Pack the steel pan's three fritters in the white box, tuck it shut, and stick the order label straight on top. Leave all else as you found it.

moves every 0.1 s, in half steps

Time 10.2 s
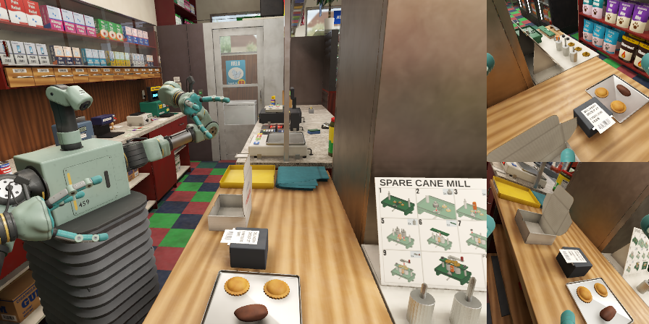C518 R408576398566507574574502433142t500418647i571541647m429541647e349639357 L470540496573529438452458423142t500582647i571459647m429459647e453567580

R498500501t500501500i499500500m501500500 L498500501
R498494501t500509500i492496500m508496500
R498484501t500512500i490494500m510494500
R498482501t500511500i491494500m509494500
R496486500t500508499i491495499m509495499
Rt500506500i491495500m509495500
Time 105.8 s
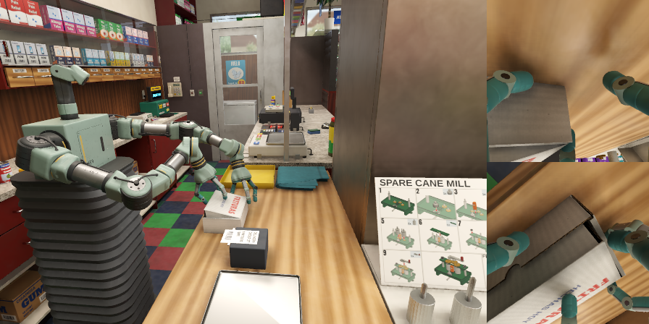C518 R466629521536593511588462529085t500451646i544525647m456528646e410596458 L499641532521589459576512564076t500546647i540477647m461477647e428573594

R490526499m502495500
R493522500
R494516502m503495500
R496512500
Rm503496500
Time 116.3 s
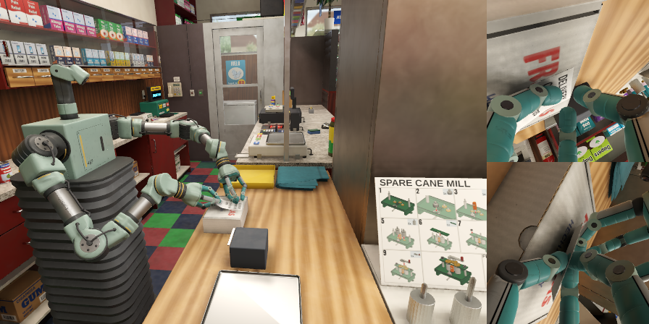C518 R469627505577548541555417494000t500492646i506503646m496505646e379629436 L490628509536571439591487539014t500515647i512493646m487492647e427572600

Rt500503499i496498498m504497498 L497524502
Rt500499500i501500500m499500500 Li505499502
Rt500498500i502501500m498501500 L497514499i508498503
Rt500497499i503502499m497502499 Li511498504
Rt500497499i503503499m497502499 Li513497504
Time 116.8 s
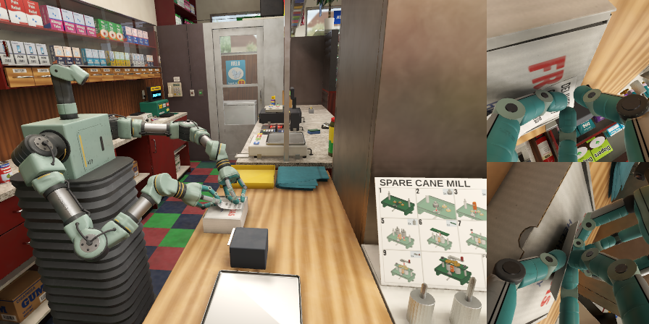C518 R469627505577548541555417494003t500489647i509504646m493506647e379629436 L490629510536571439591487539010t500515647i506494644m487492647e427574600

Rt500495499i504503500m494503500 Li514497504
Rt500495500i504503501m494502501 Li516497505
Li517497505
Rt500498500m498500500 Li518496505
R497500499499500503500 Li518496505
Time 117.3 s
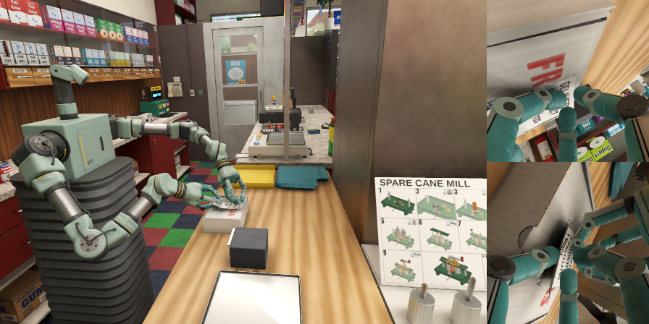C518 R469627505577548541555417494016t500482647i513507646m487508647e379629436 L490629509536571439591487539011t500515647i508494644m487492647e427573600

R497498499500502512500t500501500 Li519496506
R496496500503504524500t500501499 Li519495506
R497494499504506533500t500502499 Li520495506
R497494499505506537500t500503499 Li520495505
R497496499504504540500 Li521495505
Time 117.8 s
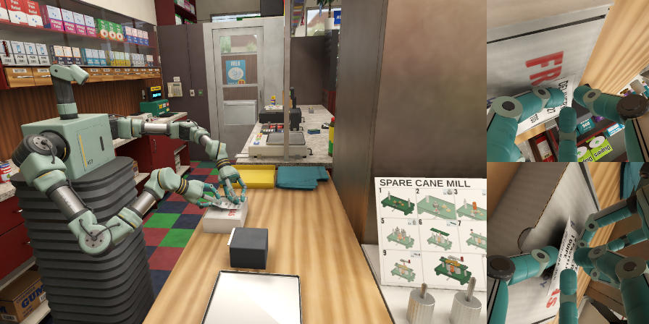C518 R469627505571558541566426491016t500482647i513507646m487508646e384625437 L490629509536571439591488539013t500515647i510493646m487492647e427573600

R497496499504502540500t500503499
R496498500505500542500 Li521495505
R493498500507500541500 Li521496505
R479496501506500534500 Li522496505
R466494503503500527500
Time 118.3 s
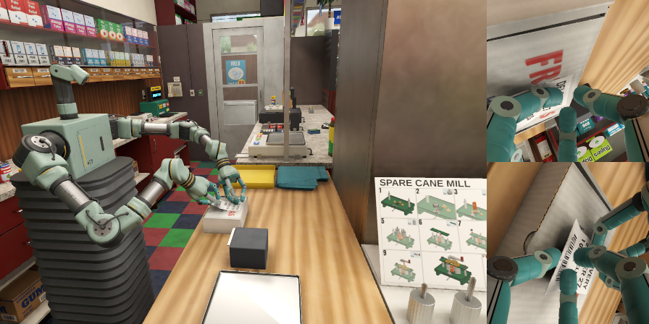C518 R468627506553573543584447487014t500485646i513507646m487508646e392617438 L490628509536571439591488539014t500515647i512492646m487492647e427573600

R457486504
R457480504500500504500m499499500 Li522496505
R472482504 Li523496505
Rt500500501
Li523496505
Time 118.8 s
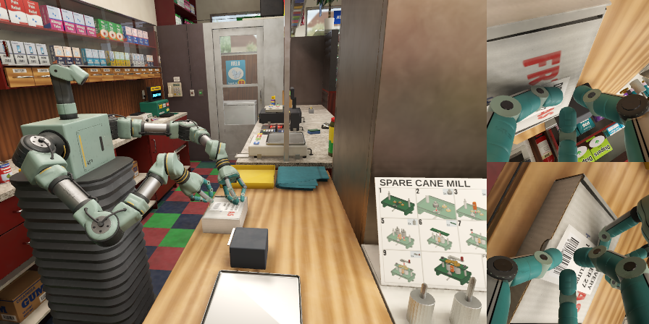C518 R461624506549576543586451487014t500485646i513507646m487508646e392614435 L490628509536571439591488539014t500515647i512492646m487492647e427573600

hold
Li524496505
hold
hold
Li524496505
Li525496505
R502502499
hold
hold
Li525496505
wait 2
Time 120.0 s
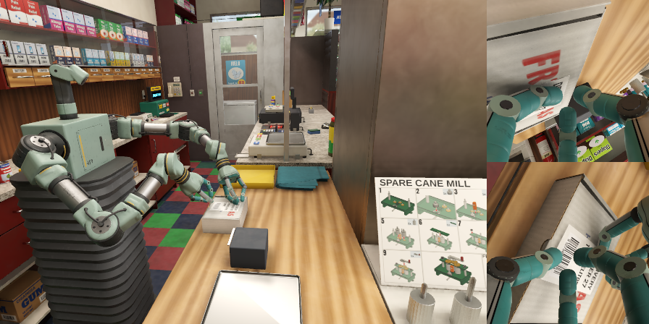C518 R461624506549576543586451487014t500485647i513507646m486508646e392614435 L490628509536571439591488539014t500515647i512492646m487492647e427573600

R497492499487500491500 L503518505i526496506
R496484498476500485500 L506518506
R493476497466502477500 L510518505
R495476496462502474500 L510518505
R498476494462502474500 L512518504
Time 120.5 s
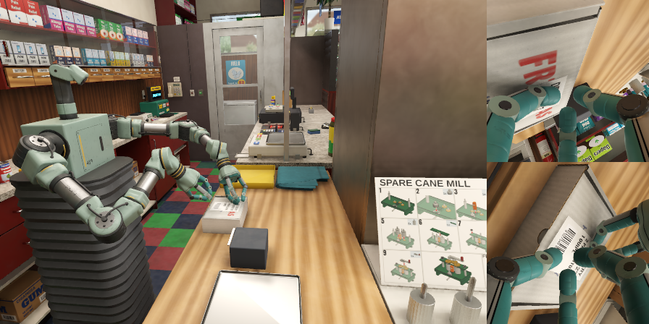C518 R460621505559576529580440496014t500485647i513507646m486508646e394612436 L491628509536571439591488539016t500515647i513490647m487492647e427573599

R507478493460502475500 L514518503502502499500
R527484490463502476500 L514520503i525499505
R547492489467502478500 L514520503i525500505
R567502486476502485500 L511520502i524501505
R578510485 L511520502
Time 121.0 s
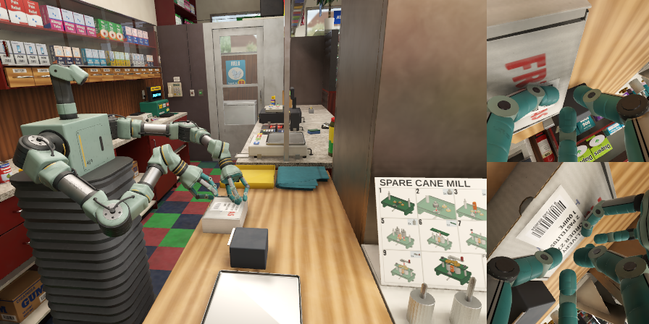C518 R468618503570571512570429510014t500485647i513507646m486508646e399608440 L493628509535571439592488538016t500515647i514490647m487492647e427574598

R583520485 Li524502504
R581530486
R568540487 Li524503504
R553546490
R534546494 Li524504505
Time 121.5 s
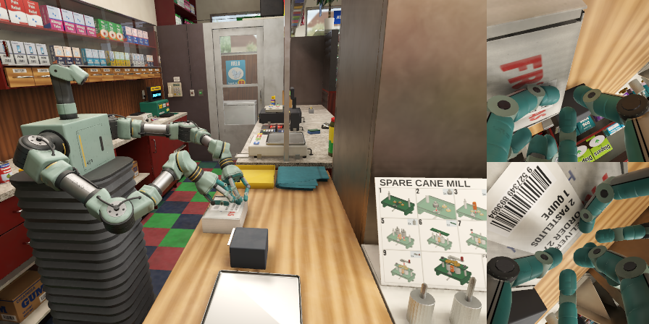C518 R482625500570571510570429511014t500485647i513507646m486508646e400607442 L493628509535571439592488538016t500515647i514490647m487492647e427574597

R519542497
R496528500 Li523504504
R474516505 Li523504504
R455510508t500499500 Li523504504
R446510509t500497500
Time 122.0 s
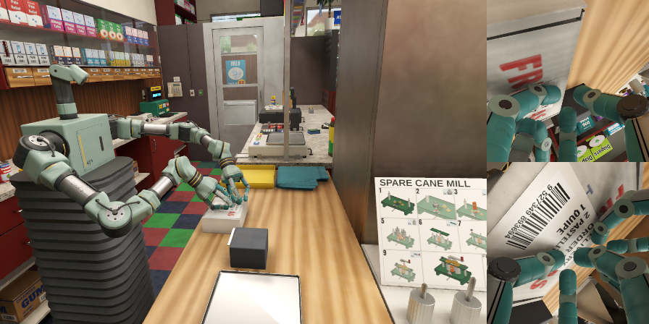C518 R479629501570570511569429511012t500488645i513507646m486508646e398611442 L493628509535571439592488538015t500515647i514492647m487492647e427574597

R442508509t500496501
R442508509t500495502 Li522504504
R443508508t500494503
R448508507t500493503
R461508506
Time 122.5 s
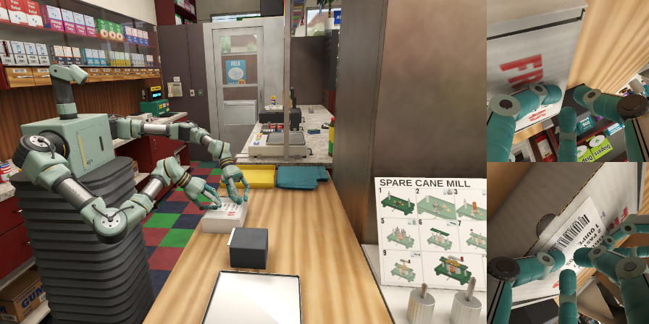C518 R468630502571570511569429511012t500488645i513507646m486508646e394615440 L493628509535571439592488538015t500515647i514493647m487492647e427575597

Rt500491503
Rt500491504 Li522503504
Rt500490504
Rt500490504 Li521503504
Rt500489504
R498496501t500488505 L503508505e500498500
R496472500 L502490506e500486504
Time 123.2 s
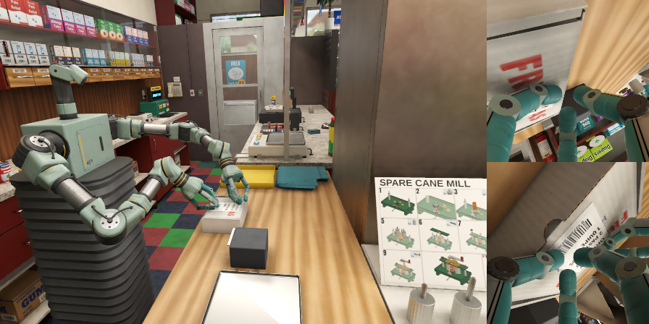C518 R467629503571570511569429511013t500486646i513507646m486508646e394616440 L493628509535571439591488538015t500515647i515494647m487492647e427574597

R488452484t500477504i508505500m492504500 L497468518500498500500t500508500i529498503m493496500e500470519
R478438455500498500500t500471501i515509500m485509500 L488448541498496501500t500517500i535490501m486492500
R469436418501498497500t500473497i521512500m479512500 L480438565497492502500t500524500i539481497m479488500
R462446389t500481497i524514500m476514500 L472436587495490503500t500525500i537477492m476486500
R458458375501498497500t500488498i521512500m480512500 L471440599495488503500t500523500i515485495m479488500
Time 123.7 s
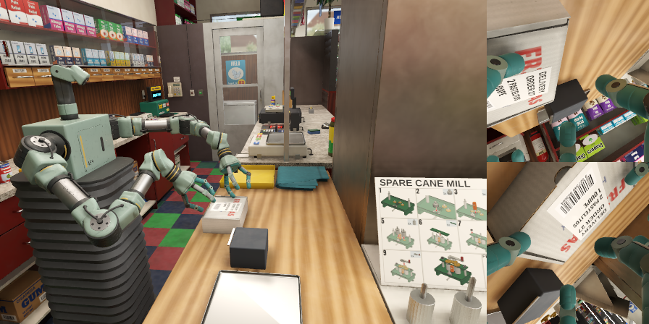C518 R462618490571570511569428511072t500450647i536521646m464521647e393611431 L491618519537570439590489543083t500542647i561477645m465479647e426567606

R459466369501498497500t500495500 L471446607495486503500i494494500
R460470367500498496500i507504500 L470450609493486504500i484499502
R460472367500498496500 L470450609493486504500i486500502e448468597
R458472368500498496500 L469452608494488506500i492500501
R460472371501496497500 L471454602496488505500
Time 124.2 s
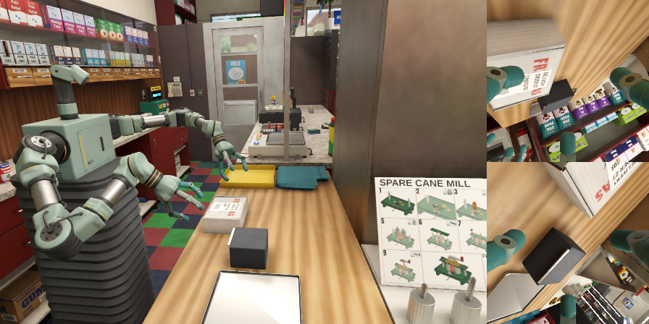C518 R454612463573568513567426512089t500447647i546526646m455526646e376605408 L486608541541569440585494552090t500553647i547473646m455474647e416561627

R462474382501498497500 L474460593496488505500
R469478396501498497500 L477466579495490503500i499500500
R476484425 L483474559
R486490456 L489484535498496501500
hold
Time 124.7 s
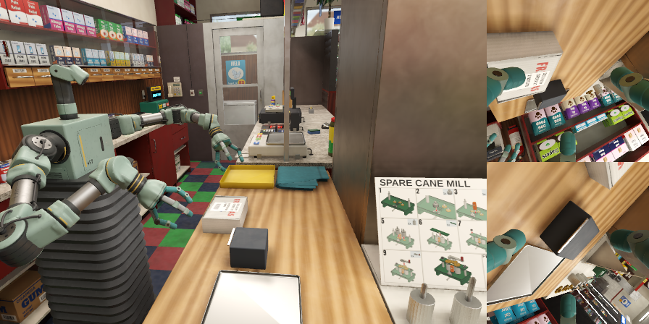C518 R449609447573567514565425513089t500447647i546526646m455526646e360598394 L483602554543568441582497557090t500553647i546473647m455474647e408558638

hold
hold
R497500499
L497500499
hold
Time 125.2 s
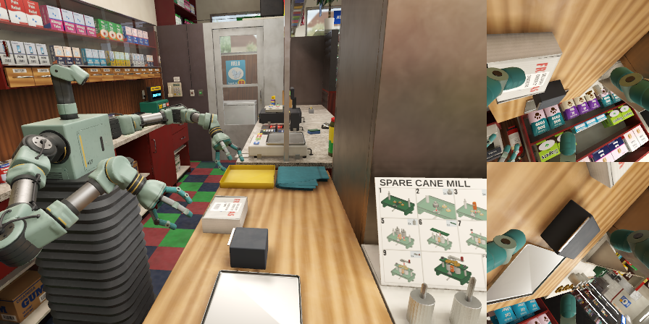C518 R449609446573567514565426513089t500447647i546526646m455526646e360598393 L483602554543568441582497557090t500553647i546473647m455474647e407558639

hold
hold
hold
hold
hold
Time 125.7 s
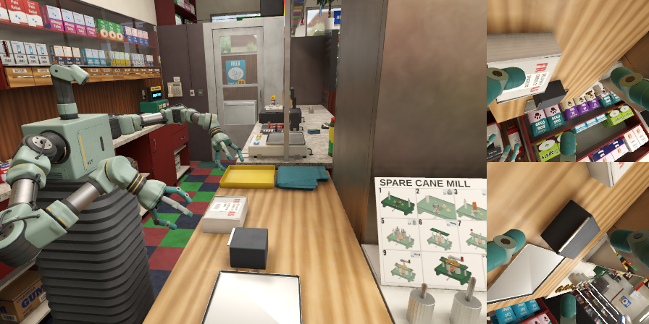C518 R449609446573567514565426513089t500447647i546526646m455526646e360598393 L483602554543568441582497557090t500553647i546473647m455474647e407558639

done
